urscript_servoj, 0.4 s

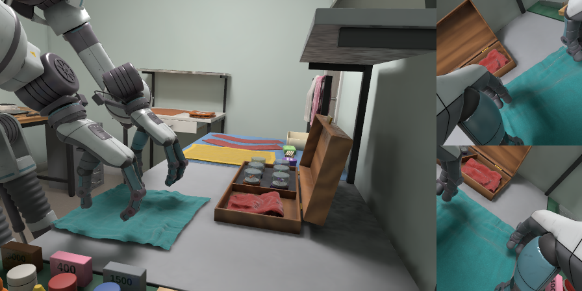R joints 85 74 -119 136 12 -64 98, 419 -295 843, -6 1 -100, 99 -14 -6, 70, tips 21 13 153, 30 103 155, 6 103 154. L joints 40 21 -66 121 5 -92 57, 463 -106 844, -5 1 -100, -97 23 5, 69, tips 21 -13 153, 30 -103 154, 6 -103 154. Torso joints 541. Camera 648 -844 1096, -3 98 -22, 100 5 6
servoj([1.4830, 1.2906, -2.0781, 2.3744, 0.2092, -1.1142, 1.7182]) # right
rq_move(105) # right
set_thumb([0.021, 0.013, 0.153]) # right
set_index([0.030, 0.103, 0.155]) # right
set_middle([0.006, 0.103, 0.154]) # right
servoj([0.6943, 0.3591, -1.1477, 2.1072, 0.0911, -1.6066, 0.9946]) # left
rq_move(107) # left
set_thumb([0.021, -0.013, 0.153]) # left
set_index([0.030, -0.103, 0.154]) # left
set_middle([0.006, -0.103, 0.154]) # left
set_torso([0.541])

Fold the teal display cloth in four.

servoj([1.4200, 1.2670, -2.0825, 2.3489, 0.0990, -1.1175, 1.7847]) # right
rq_move(104) # right
set_thumb([0.021, 0.012, 0.153]) # right
set_middle([0.006, 0.104, 0.154]) # right
servoj([0.6636, 0.3754, -1.1682, 2.0872, 0.0338, -1.5413, 1.0092]) # left
rq_move(106) # left
set_thumb([0.022, -0.013, 0.153]) # left
